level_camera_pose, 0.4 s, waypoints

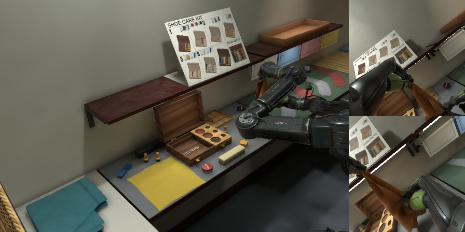R 420 729 1408, -97 22 -7, -9 -10 99, 0, tips 16 37 126, 23 49 125, 7 47 125, -10 43 56, -22 42 51. L 382 585 1387, -29 77 57, 36 64 -68, 0, tips 15 -44 125, 26 -47 125, 6 -49 126, -10 -43 56, -22 -42 51. Base. Camera 913, -3 48 88, 100 6 0
R605682602403522493491490599000t500500500i500500500m500500500r500500500l500500500 L595646597471577557536564432000t500500500i500500500m500500500r500500500l500500500 B500500500

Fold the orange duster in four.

R605682602403522493491490599021t499487499i501515500m499520500r500498509l501498507 Lt504473488i494510495m499513493l501500501
